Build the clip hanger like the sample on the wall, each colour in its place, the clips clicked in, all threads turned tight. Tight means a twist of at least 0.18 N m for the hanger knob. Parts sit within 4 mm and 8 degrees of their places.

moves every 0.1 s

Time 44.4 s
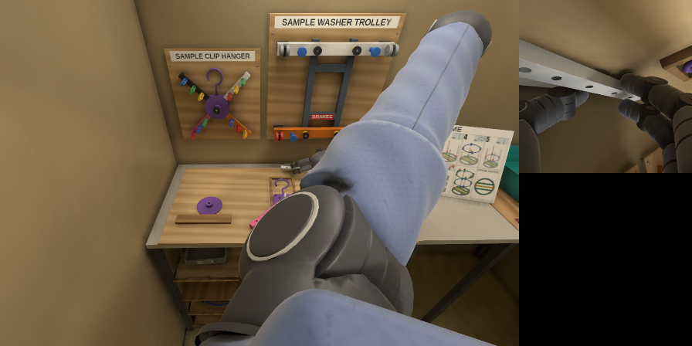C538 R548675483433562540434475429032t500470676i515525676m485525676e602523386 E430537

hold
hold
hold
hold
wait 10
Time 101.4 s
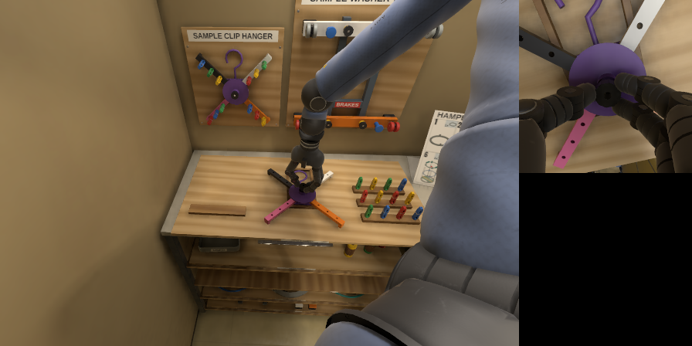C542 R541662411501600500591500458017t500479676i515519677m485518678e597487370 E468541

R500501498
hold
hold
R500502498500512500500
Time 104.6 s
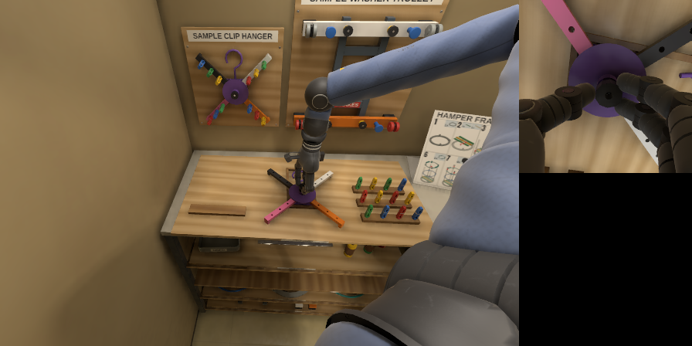C542 R541662410499600500493500600022t500477676i515522677m485522678e627519367 E468541

R501500498t500495500i500506500m500506500
Ri500506500
Rt500497501i500505501
Ri500502501
hold
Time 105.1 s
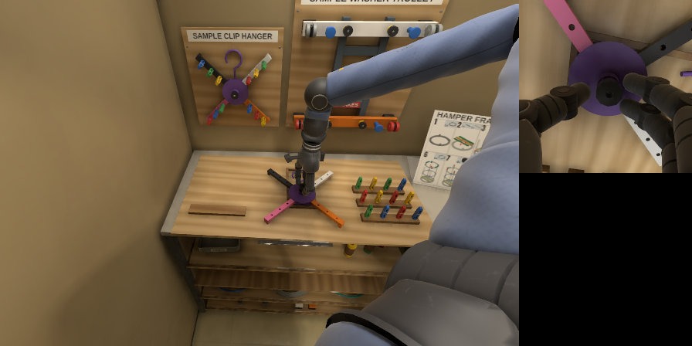C542 R541662410499600500493500600034t500471677i515529678m485527678e626519367 E468541

Ri500499500
R498500498
hold
R499499498
hold
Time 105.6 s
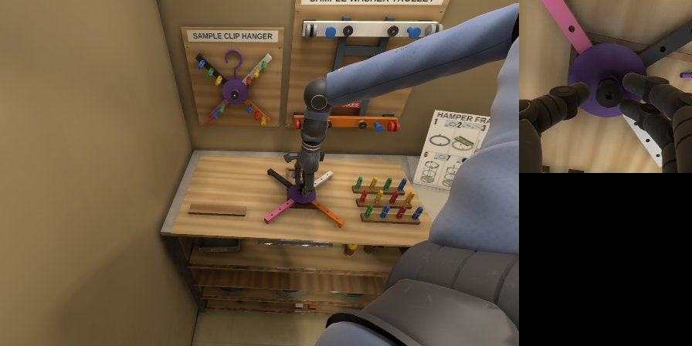C542 R541663410500600500493500600034t500471677i515528678m485527678e626519368 E468541

hold
R499499498500488500500e498506504
R499499499500475500500e494499505
R500499499500463500500e484483506
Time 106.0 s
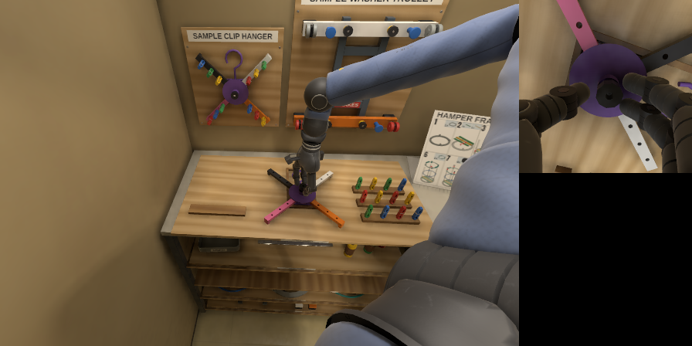C542 R541662410499600500481500598034t500471677i515528678m485527678e626518368 E468541

R500499499501455500500
R500498499501452500500
R501499499500452499500
R501499500500452499500
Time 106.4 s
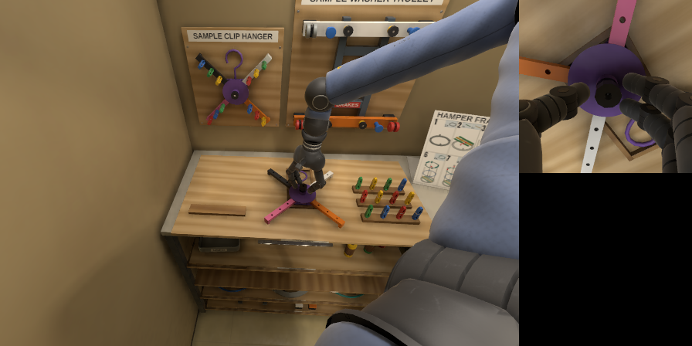C542 R542662410499600500419499558034t500471677i515528678m485528678e621510368 E468541

R500500500500451499500
R499499499500451500500
R499499499500452500500
R499499500501452500500
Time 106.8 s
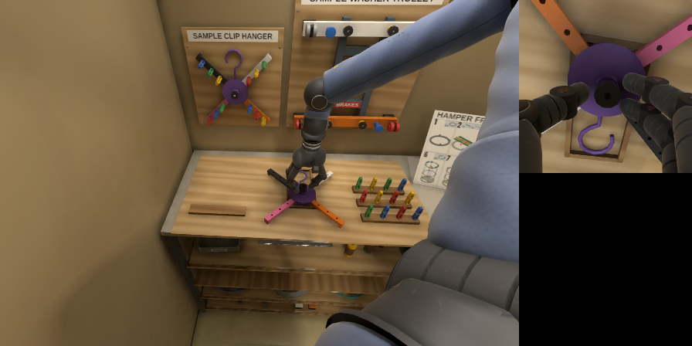C542 R542662411500600499401499489034t500471677i515528678m485528678e616504369 E468541

R499500500501451500500
R498499499500452500500
R499499499500452499500
R499499499501454499500
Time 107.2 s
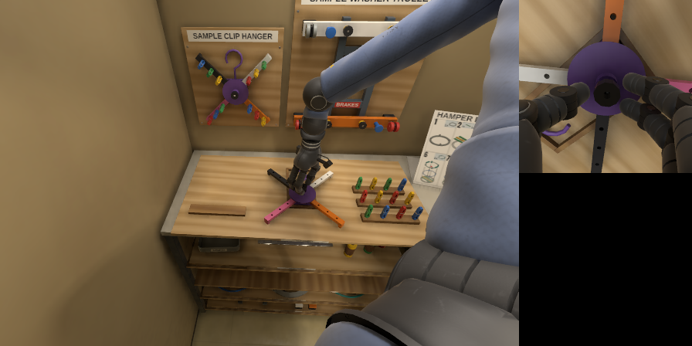C542 R541662411500600499433500425034t500471677i515528678m485528678e610498370 E468541

R498500498501456500500
R498499498500456500500e488503508
R499499498500453500500
R498500499500450500500
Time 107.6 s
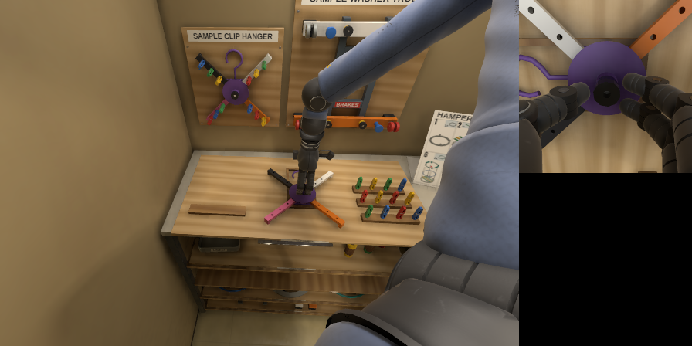C542 R541662411501600499486500401034t500471677i515528678m485528678e605494370 E468541

R498499498501449500500
R498499498501449500500
R499499497500450500500
R498499497500450500500
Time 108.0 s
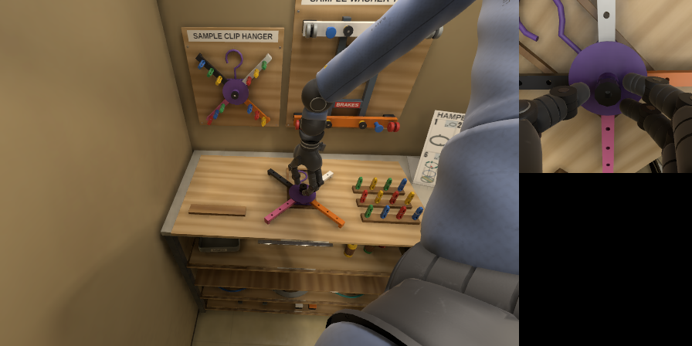C542 R541662411500600500566500425034t500471677i515528678m485528678e597487370 E468541

R499500498501450500500
R499500498501449500500e476497508
R499499497500449500500
R499499497500450500500
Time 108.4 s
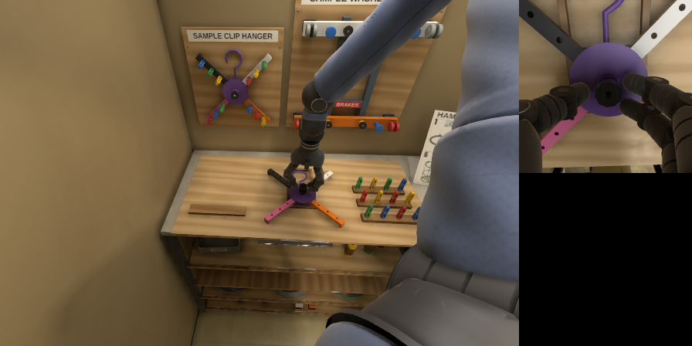C542 R541662411500600500600500491034t500471677i515528678m485528678e588481370 E468541

R499499497500449500500
R500500498500449500500
R500500498500449500500
R501499498501455500500t500505500i500494500m500495500e489506508
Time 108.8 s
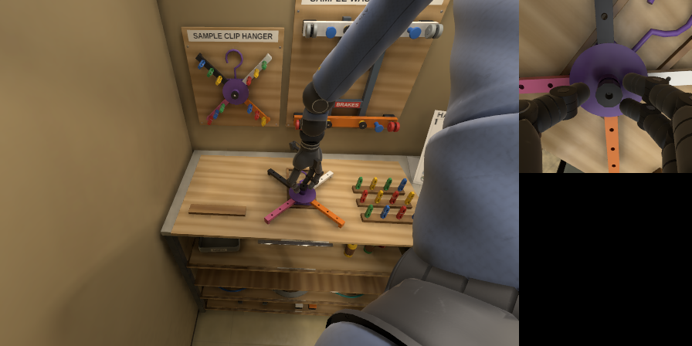C542 R541662410500600500578500563034t500471677i515528678m485528678e579476370 E468541

R500499498501463500500e515519508
R500499498500475500500t500505500i500494500m500495500e527526509
Rt500505500i500494500m500495500
R500500499500498500500t500505500i500494500m500501500
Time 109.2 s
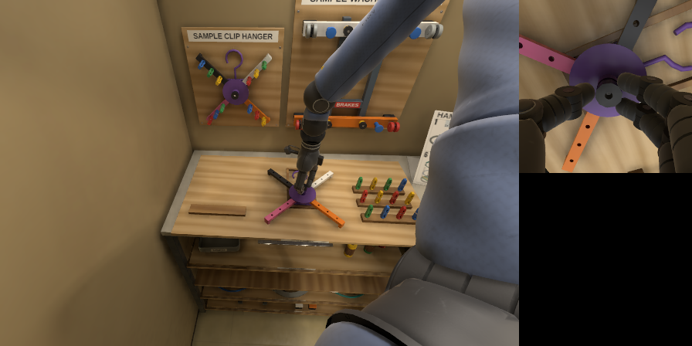C542 R541662410499600500549501587021t500477677i515521679m485522678e586479370 E468541

Rt500505500i500499500m500501500
R498501498500506500500t500503498i500497498m500497499e510520509
R499503499500517500500t500508497i500492497m500492498e526532510
R500503499500530500500t500512494i500487495m500488496
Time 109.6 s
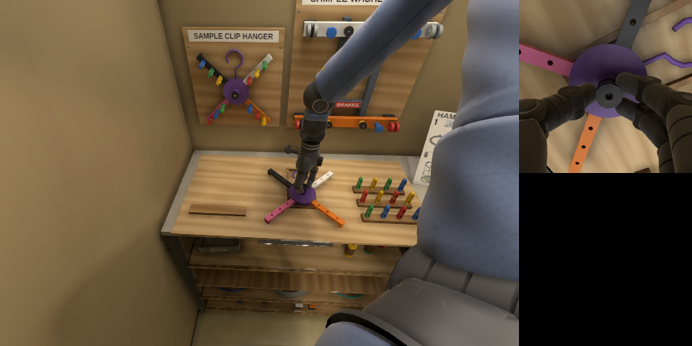C542 R541663411499600500558500581018t500480676i515520678m485521678e592483370 E468541

R500502499500542500500t500513495
R499502499500549500500t500513495
R499501499500551500500
R500501499500550500500
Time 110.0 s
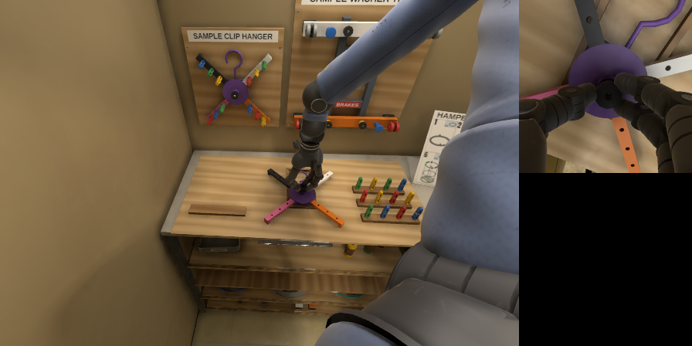C542 R541663411500600500596500527016t500480676i515518677m485520677e600490370 E468541

R500502498499548500500
R500501498499545500500
R500501498500545500500e504516507
R500502498500547500500
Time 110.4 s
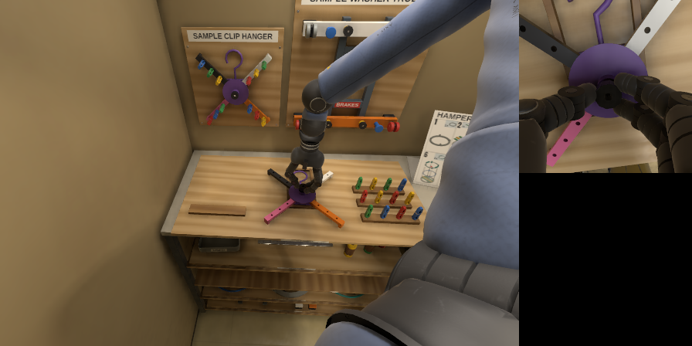C542 R540663411500600500591500460016t500480676i515518677m485520677e605494370 E468541

R500501498500550500500
R501501498500551500500
R501502498499551500500
R501501498499550500500
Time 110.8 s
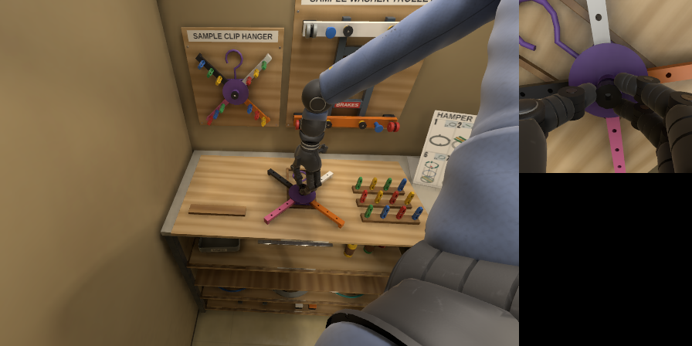C542 R541663412500600500548500412016t500480676i515518677m485520677e611500370 E468541

R500501498500550500500
R500501497500551500500
R500501497500551501500
R500501498500550500500
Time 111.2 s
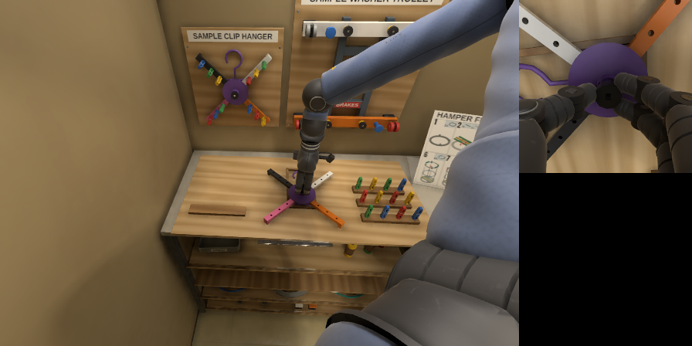C542 R541663411500600500466500406016t500480676i515518677m485520677e616506369 E468541

R500501498500549500500
R500501498500549500500
R500501498500548500500
R500501498500548501500
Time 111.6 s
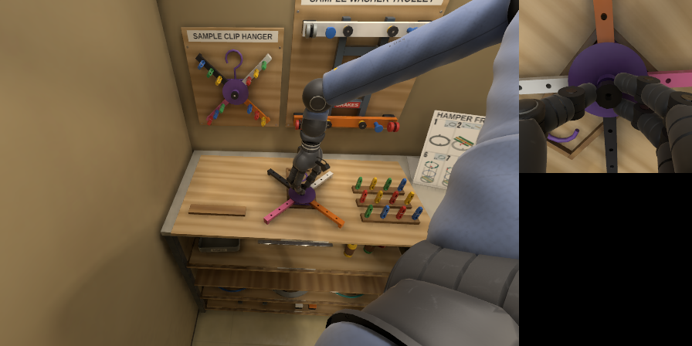C542 R541663411500600500417500445016t500480676i515518677m485520677e620511369 E468541

R499501498500549501500
R499501497499549500500
R499501497499548500500e502518505
R499501498500548500500
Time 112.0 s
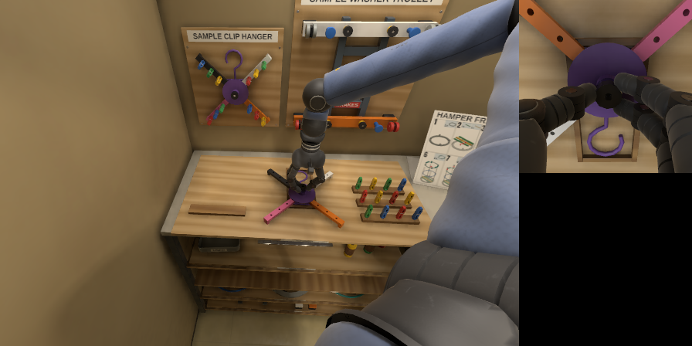C542 R541663411500600499401500513016t500480676i515518677m485520677e623516369 E468541

R499501498500549500500
R499501497500549500500
R499501497500548500500
R499501498500548501500
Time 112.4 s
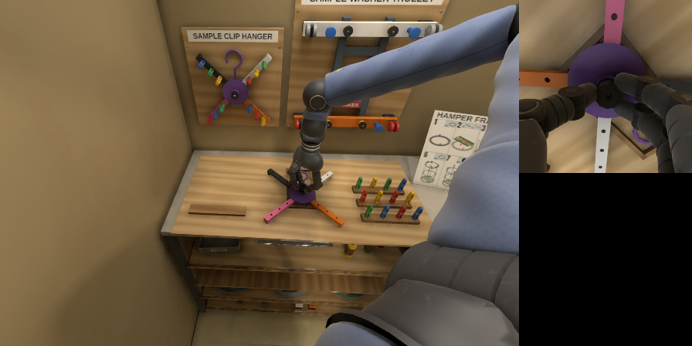C542 R541663411500600500441501581016t500480676i515519677m485520677e625520368 E468541

R499501498500548501500e502515503
R499501498500541500500
R499501498500531500500t500511496i500491498m500493498
R499500498500518500500t500504498i500497499m500497499
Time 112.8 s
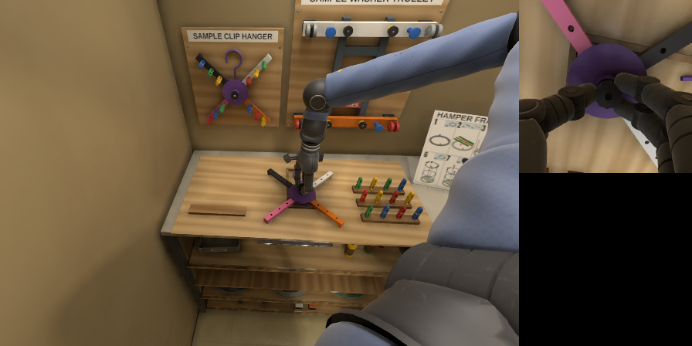C542 R541663410500600500498500600016t500480676i515519678m485520677e627523368 E468541

R500498498500507500500t500499500i500501500m500501500
Rt500498500i500502500m500502500
Rt500497500i500503500m500503500
Rt500496500i500504500m500504500
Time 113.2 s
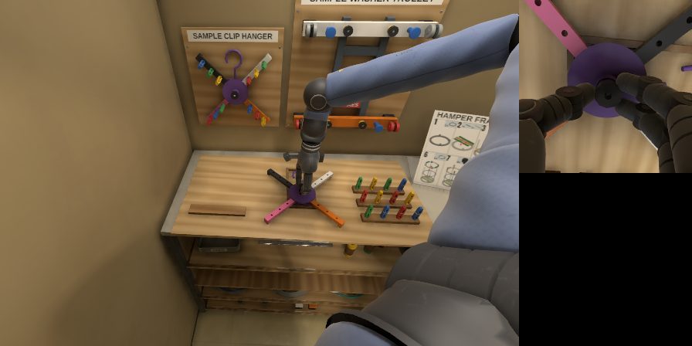C542 R541663410499600500504500600020t500478676i515521678m485522678e628523368 E468541

Rt500494500i500506500m500504500
Ri500506500m500504500
Ri500504500
R499499498500499500500
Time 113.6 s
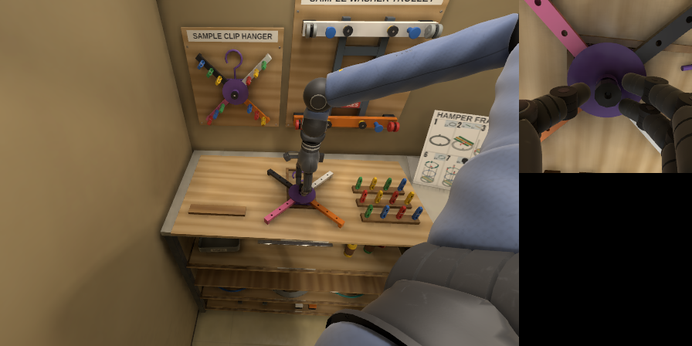C542 R541663410500600500504500600032t500472676i515527678m485527678e627523368 E468541

R499499498500490500500
R499498499500478500500
R499498499500466499500
R500499498501457499500
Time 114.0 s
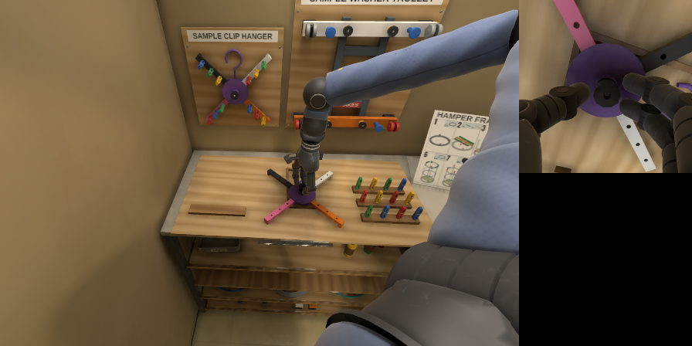C542 R541663411499600500481500598033t500471676i515528678m485527678e626521368 E468541

R500500498500453500500
R501499499500452500500
R500499500500452500500
R500500498500453499500
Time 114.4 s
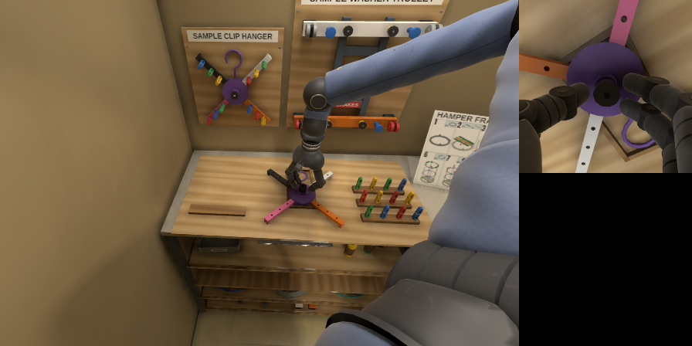C542 R541663411500600499417500555033t500471676i515528678m485527678e624516368 E468541

R499499499501453500500
R500499499501452500500
R500499499500452500500
R499499499500452499500
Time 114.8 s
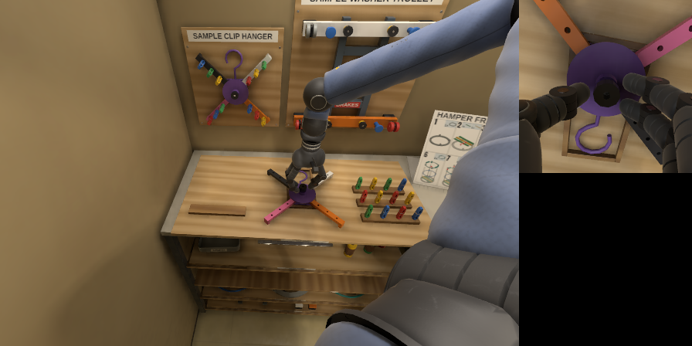C542 R541663411500600500401500487033t500471676i515528678m485527678e621511369 E468541

R499499499501452499500
R499499499501452500500
R499500499500451500500
R499500498500451499500
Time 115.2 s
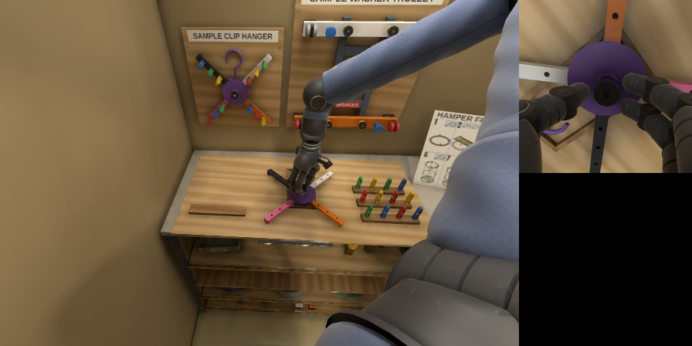C542 R541663411500600500428500430033t500471676i515528678m485527678e616505369 E468541

R498499498500450500500
R498499499500450500500e487497507
R499499499501450500500
R499500498501450500500
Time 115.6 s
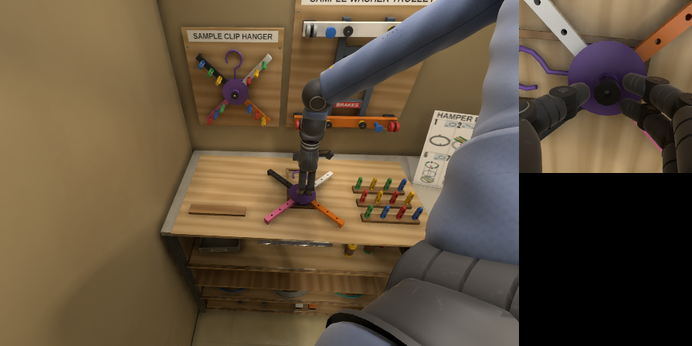C542 R541663411500600500495500400033t500471676i515528678m485527678e611500370 E468541

R499499498500450500500
R498499498500450499500
R498499498501451500500
R499500497501450500500
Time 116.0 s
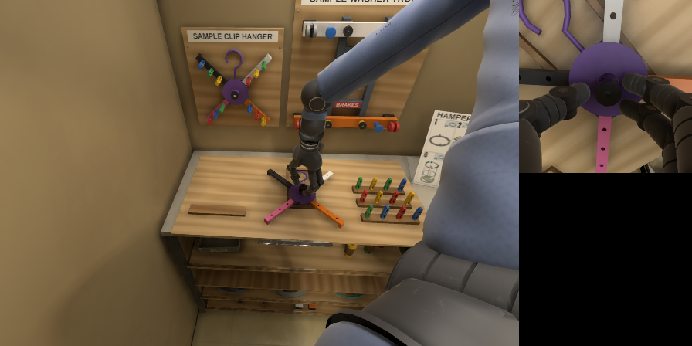C542 R540663411500600500565500424033t500471676i515528678m485527678e604493370 E468541

R500500497500450500500
R499499497500450500500
R499499497500450500500
R499499498501450500500
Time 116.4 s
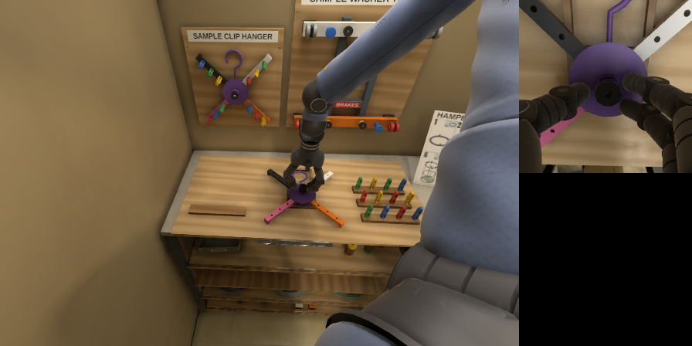C542 R540663411500600500600500498033t500471676i515528678m485527678e597487370 E468541

R499499498501450500500
R500499497500450499500
R500499498500451499500t500501500i500498500m500499500
R500500498500458500500t500504500i500495500m500496500e494509508
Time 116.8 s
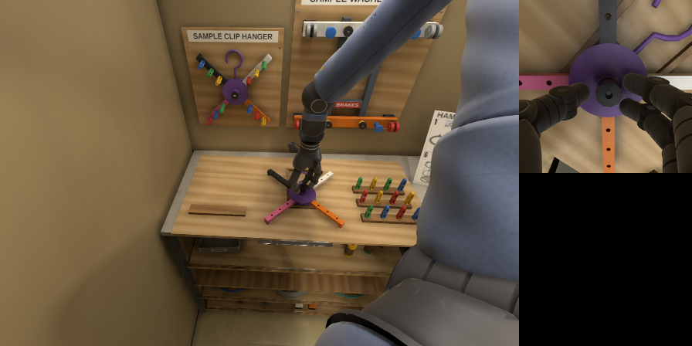C542 R541663410500600500580500560033t500471676i515528678m485527678e588481371 E468541

R500500498500467500500e507516507
R501500498500481500500t500504500i500495500m500496500
Rt500504500i500495500m500496500
R498499499500499500500t500504500i500495500m500496500
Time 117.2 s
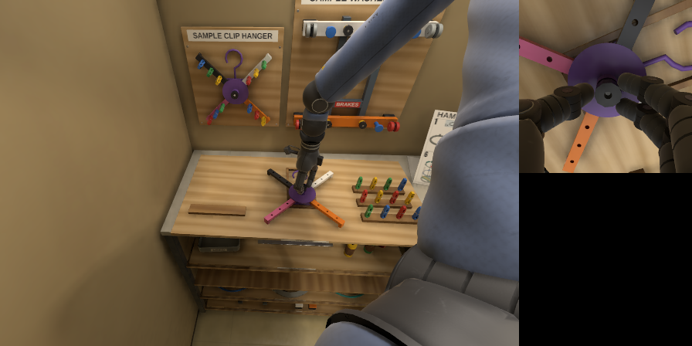C542 R541662410500600500550500587023t500476676i515522678m485523678e590482370 E468541

R498499498500501500500t500504500i500495500m500496500
R499501498500510500500t500503499i500498499m500498499
R499503499500521500500t500508497i500494497m500494498
R500503499500534500500t500513495i500490496m500490496
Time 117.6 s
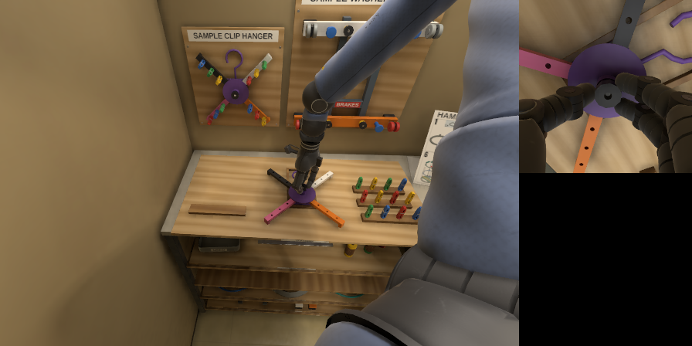C542 R541663410500600500558500581019t500478676i515520678m485521678e592484371 E468541

R500502499500544500500
R500502499500549500500t500513495i500491497m500491497
R499501499500551500500
R499501499500551500500
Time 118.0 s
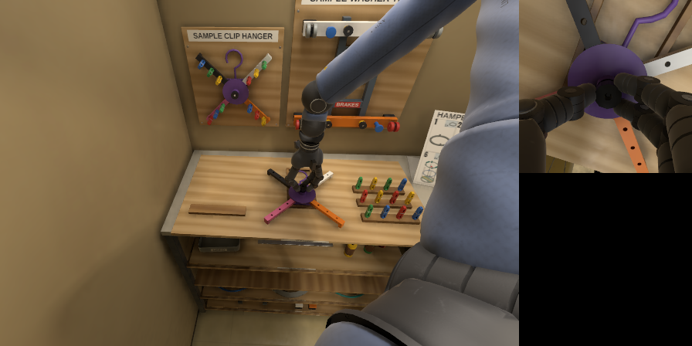C542 R540663411500600500598500520016t500480676i515518677m485520677e599489371 E468541

R500501499500551500500
R500501498500550500500e509520507
R500501498500547500500e504516507
R500501498500545500500
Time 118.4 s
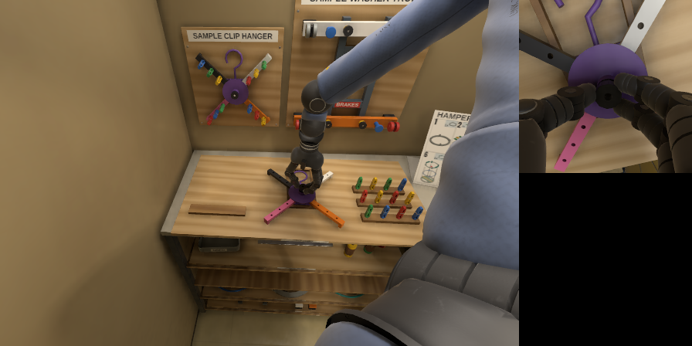C542 R540663411500600500590500456016t500480675i515518677m485520677e605494370 E468541

R500501498500547500500
R500501498500549501500
R500501498500550501500
R501501498500551500500
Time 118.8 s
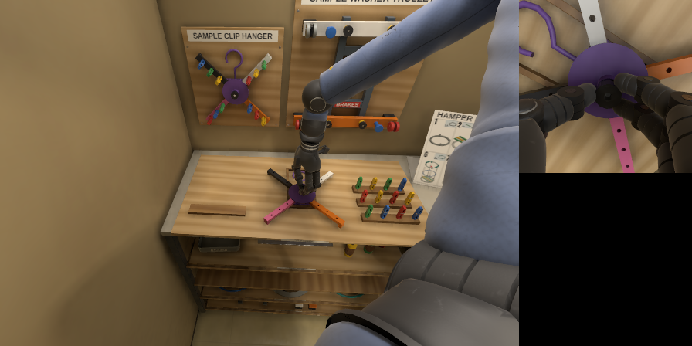C542 R541663411500600500540500408016t500480675i515518677m485520677e611500370 E468541

R500501498500551500500
R500501498500550500500
R500501498500550501500
R500501498500550501500
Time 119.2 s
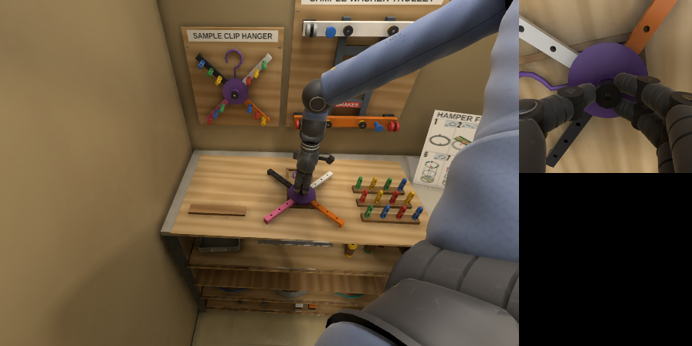C542 R541663411500600500467500406016t500480675i515518677m485520677e616506370 E468541

R500501498500549500500
R500501498499549500500
R499501498500549500500
R499501498500548500500
